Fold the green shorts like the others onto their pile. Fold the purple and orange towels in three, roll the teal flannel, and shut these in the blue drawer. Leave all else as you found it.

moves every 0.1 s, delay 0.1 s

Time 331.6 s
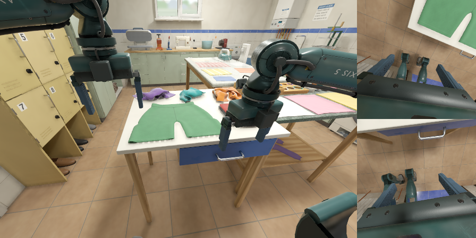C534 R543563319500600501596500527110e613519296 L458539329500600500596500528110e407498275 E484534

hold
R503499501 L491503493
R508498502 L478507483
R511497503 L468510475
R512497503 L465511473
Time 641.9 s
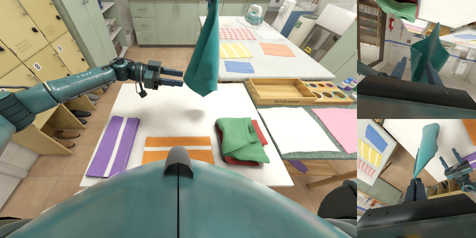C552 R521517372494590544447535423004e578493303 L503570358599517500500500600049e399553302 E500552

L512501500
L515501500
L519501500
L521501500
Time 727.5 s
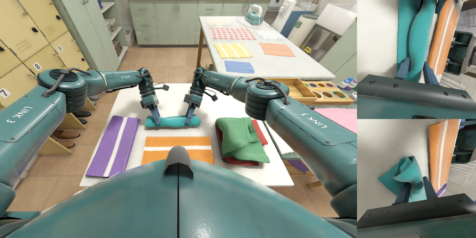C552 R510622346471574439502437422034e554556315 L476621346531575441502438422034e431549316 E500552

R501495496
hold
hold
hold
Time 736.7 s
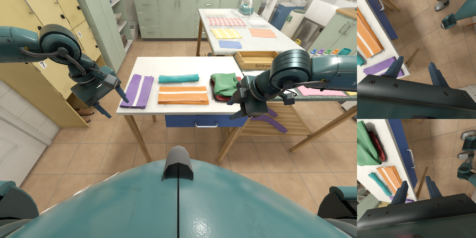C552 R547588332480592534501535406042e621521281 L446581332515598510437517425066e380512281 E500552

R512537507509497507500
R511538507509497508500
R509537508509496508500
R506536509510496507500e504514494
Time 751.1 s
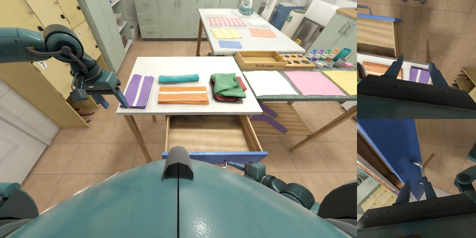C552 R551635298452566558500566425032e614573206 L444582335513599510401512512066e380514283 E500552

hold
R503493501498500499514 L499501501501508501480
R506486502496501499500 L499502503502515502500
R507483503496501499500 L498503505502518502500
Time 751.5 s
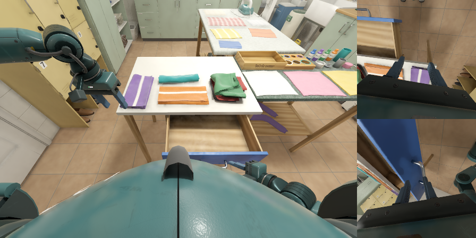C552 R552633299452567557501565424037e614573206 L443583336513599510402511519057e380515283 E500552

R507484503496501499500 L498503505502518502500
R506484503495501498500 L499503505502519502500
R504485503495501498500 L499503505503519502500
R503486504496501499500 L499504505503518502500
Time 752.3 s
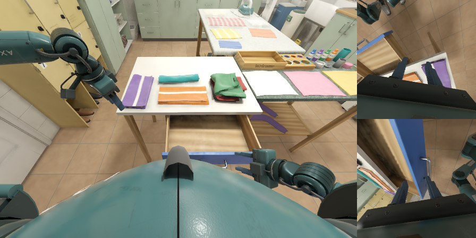C552 R555621301457576549504556417046e620569212 L443585340512599510426503567046e381516285 E500552

R496489507499493493500 L501503505502518502500
R494488509499493494500 L501503505502518502500
R493488510499492494500 L500503505502518502500
R491489511499492494500 L501503505502519502500
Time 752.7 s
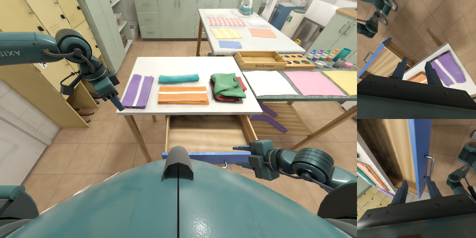C552 R553616304460581544518554417046e624568222 L443586342512599509446498584046e382517287 E500552

R491489512500492494500 L501503505502519502500
R490488512500493494500 L501503505502518502500
R489489512499493494500 L501503505502518502500
R488490514499492494500 L502503505502518502500
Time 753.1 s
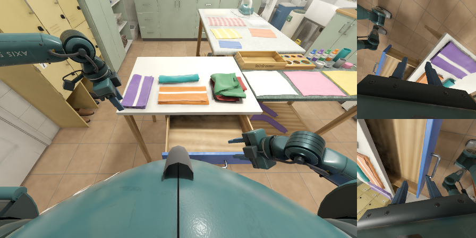C552 R549612309464584539531551420046e625571235 L443588344511599509471495595046e383518289 E500552

R488490515499492494500 L502503505502518502500e504499504
R488490514499492494500 L502503505502518502500e504498504
R488491514499493494500 L501503505502519502500
R488492515499493494500 L502503505502519502500
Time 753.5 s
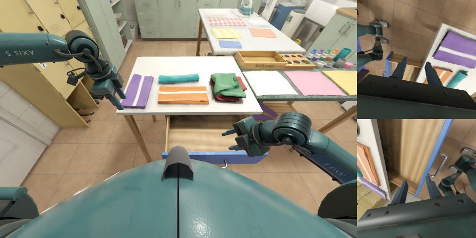C552 R545608315468588534544546423046e620578249 L444589346510599509497491600046e385518290 E500552

R488492515499492493500 L502504505502518502500
R488492515499492493500 L502504506502518502500
R489493515500492494500 L502504506502518501500
R489494515500492494500 L502503505502519501500
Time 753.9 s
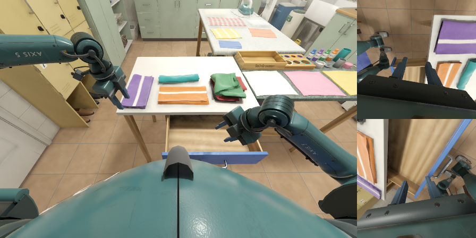C552 R540605322473592530556540427046e612583264 L445591348510599509524489596046e386519292 E500552

R489494515499490495500 L502503505502519502500
R488494515499488495500 L502504506502518502500
R488494516499487495500 L502505506502518501500
R488495516500487495500 L502504505502519501500e504500504
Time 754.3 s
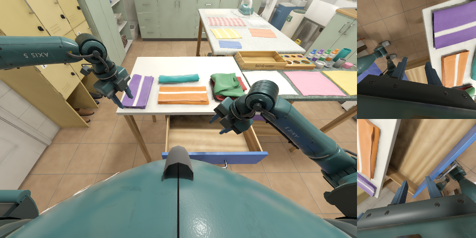C552 R536602328476594525569534436046e606583275 L446592350510599509549488586046e388521294 E500552

R488495516500487496500 L503504505502519502500
R488495517499486496500 L504504506502518502500
R487495518499486496500 L504505506502518502500
R487495518500487496500 L503505506502518501500
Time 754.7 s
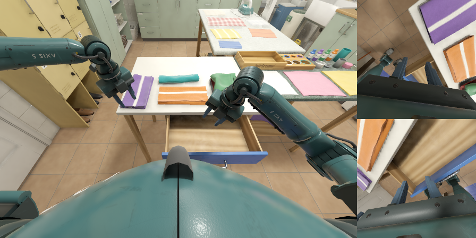C552 R531601335478596520582529451046e599580286 L447594353510599509571487569046e389521296 E500552

R487495519500487495500e487485524 L503505505502519501500
R487496520500487495500e486483524 L504504506502519502500
R486496520500487496500 L504505506501518502500
R486497520499487496500 L505505506501518501500
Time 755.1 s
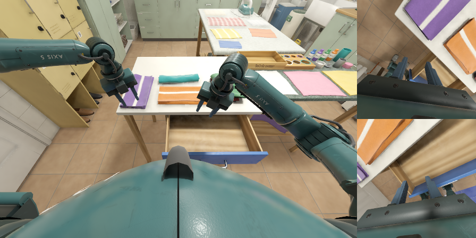C552 R526599343482597515592522467046e593575296 L448596355510599509587487547046e391523298 E500552

R486496520499487496500 L504505506502518501500
R485497521500487495500 L504505506502519502500
R486498521500487495500 L504505506502519502500
R487498520500488496500 L505505505502517501500
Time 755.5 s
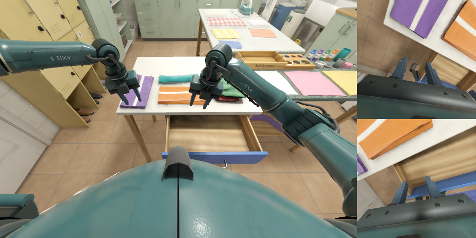C552 R519598352486598511598515485046e584570304 L450598358510599508597489522046e394525301 E500552

R488498518500489497500 L504505505502515501500
R490499514500491497500 L503504504501512501500
R493500510500494498500 L503502503501508501500
R496500506 L502501502501504500500e502497501
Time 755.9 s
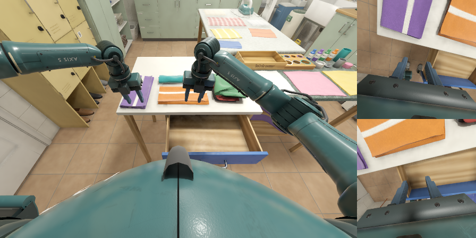C552 R515597359490599508599510499046e576564309 L452600360510599508599490502046e396526302 E500552

hold
R500500500 L500499500500500500500
hold
B501500500
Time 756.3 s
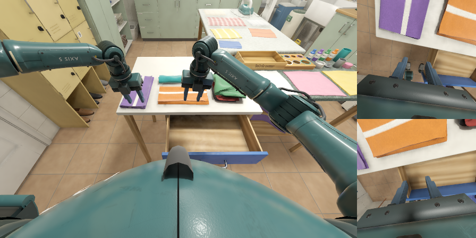C552 R514597360490599508600510501046e574564310 L452600360510599508600490499046e397526303 E500552

B506496500
B516488500
L500501501 B527479500
B537473500
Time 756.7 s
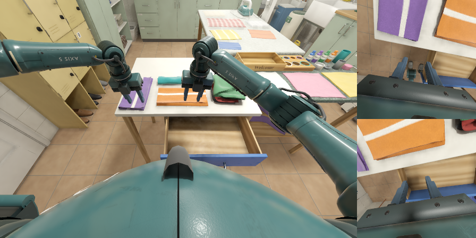C551 R515597360490599509600510501046e574564309 L452600360510599508599490499046e396526302 E500552

B542469499
B543468499
B540470500
B534475500
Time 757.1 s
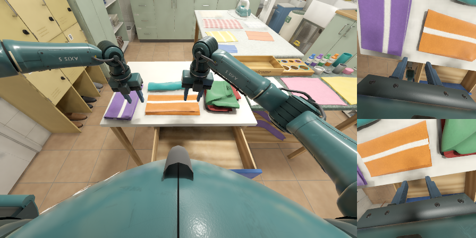C552 R514597360490599508599510500046e573564307 L452600360510599508600490500046e395526300 E500552

B525481500
B514490500
hold
hold
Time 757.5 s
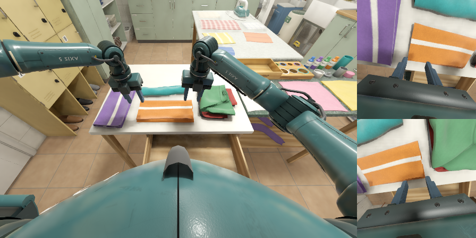C552 R514598360490599508599510500046e574564309 L452600360510599508600490500046e396526302 E500552

hold
hold
hold
hold
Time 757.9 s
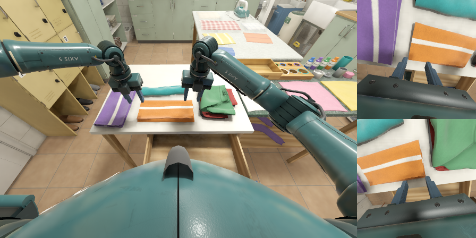C552 R514597360490599508599510500046e574564310 L452600360510599508600490500046e396526303 E500552

hold
R500501502 L500504502
R499503504499500501500 L499508505499500499500
R497506507 L498514508
R496509508499500501500 L498517510499500498500
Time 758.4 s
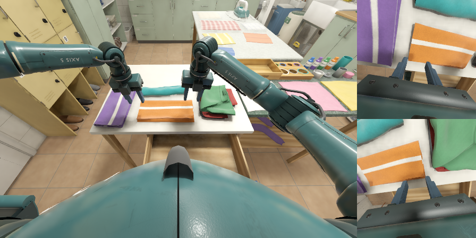C552 R514598361490599508599510500046e574564310 L452602361510599508599490500046e397527303 E500552

R494512509499500501500 L499521510499500498500
R493514510499500502500 L499522510499499498500
R493515510499500502500 L500523510499499498500
R492516510499500502500 L500523509
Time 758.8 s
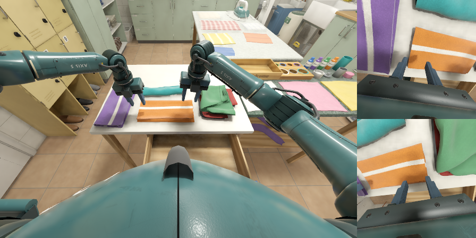C552 R512602364488599506599512500046e571564311 L451610365513599506599487500046e400532305 E500552

R492517509 L500522507500500499500
R491517507 L500519506
R493514505 L500515504500500500500
R495511503 L500511503
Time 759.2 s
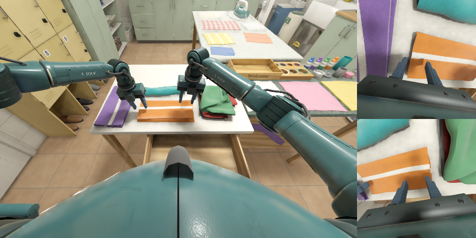C552 R509609368486599505599514500046e566565311 L451619368514599505599486501046e403538307 E500552

R498506502 L500506501
R499502501
hold
hold
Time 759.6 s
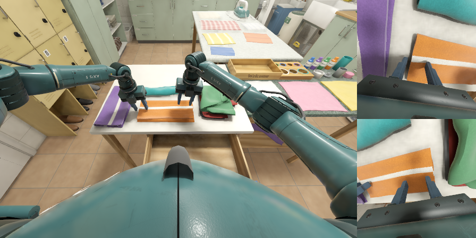C552 R508612369486599505599514500046e564565311 L451622369514599505599486501046e404540308 E500552

hold
hold
hold
R499499499
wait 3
L500501500
L500504500
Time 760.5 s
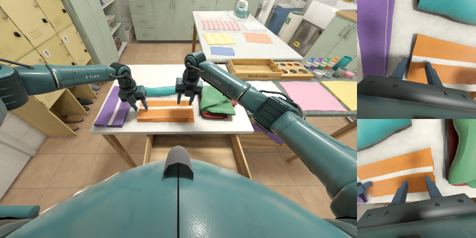C552 R507612369486599505599514500046e564565311 L451622369514599505599486501046e404540308 E500552

L500506500
L500506500
L500505501
L500505501
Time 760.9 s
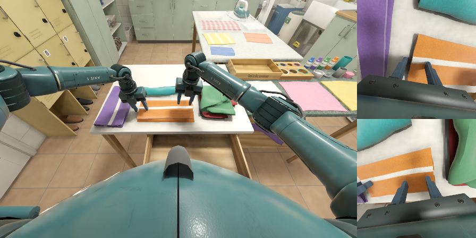C552 R507612369486599505599514500046e564565311 L451624369514599505599486501046e405541308 E500552

L500506500
L499507500
L500500500
hold
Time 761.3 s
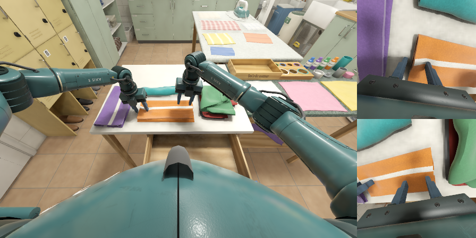C552 R507612369486599505599514500046e564565311 L451625369514599505599486500046e405542308 E500552

hold
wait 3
L499501500
hold
hold
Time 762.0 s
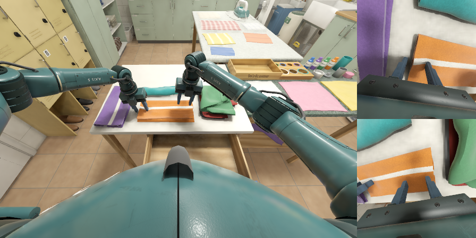C552 R507612369486599505599514500046e564565311 L451625369514599505599486501046e405541308 E500552

L500502500
hold
hold
L499502500
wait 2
L499502500500500500488
L497502500499500499500
L493502499499500498500
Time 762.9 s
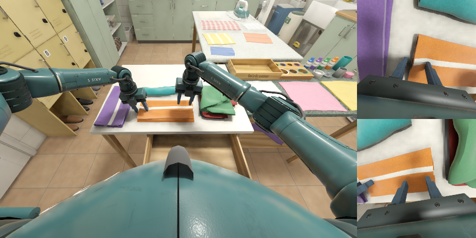C552 R507612369486599505599514500046e564565311 L451625369515599505599485500041e405542308 E500552

hold
hold
L499502500
hold
L499502500500500500490
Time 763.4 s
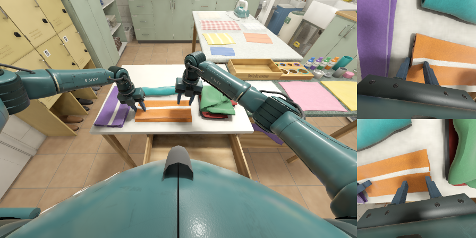C552 R507612369486599505599514500046e564565311 L449625369517598505599483501035e403542307 E500552

L496502500500500498500
L493502500500500496500
L494502500500500496497
hold
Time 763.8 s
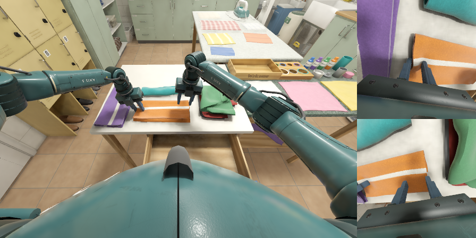C552 R507612369486599505599514500046e564565311 L448625369521598505598479501025e402543306 E500552

hold
hold
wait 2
L498502500500500499490
L495502500500500497500
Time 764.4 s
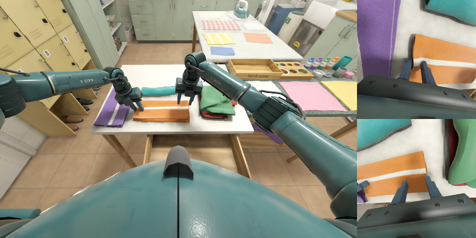C552 R507612369486599505599514500046e564565311 L448625369522597505597478500024e401543306 E500552

L494502499499500496500
L496503499499500497500
hold
hold
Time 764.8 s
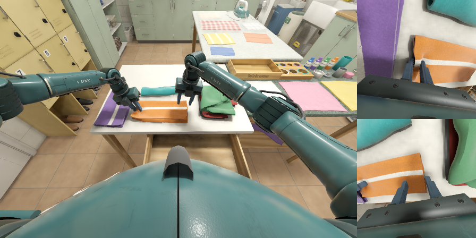C552 R507612369486599505599514500046e564565311 L446625369527596505596473501017e399544304 E500552

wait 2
L499502500500500500492
L497502500500500497492
L496503500500500496492
L497503500500500498493
L499502500500501500493
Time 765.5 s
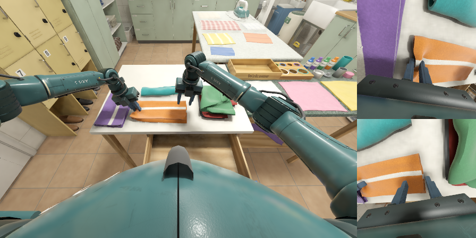C552 R507612369486599505599514500046e564565311 L446625369531595505595469501013e398545303 E500552

L499502500500501501494
hold
hold
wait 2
R500504500
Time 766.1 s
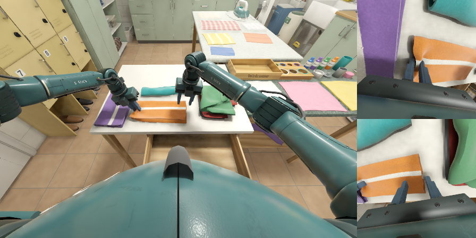C552 R507612369486599505599514500046e564565311 L446625369531595505595469500012e398545303 E500552

R500507500
R499512500500500501500
R499515501
R499517500
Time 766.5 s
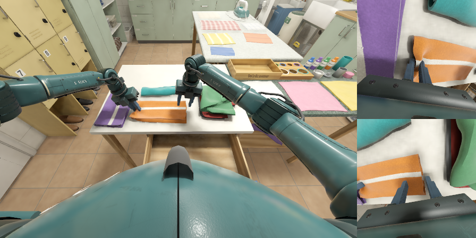C552 R507615369485599505599515500046e564566311 L446625369531595505595469500012e398545303 E500552

R499517500500500501500
R499514500
R500510501
hold
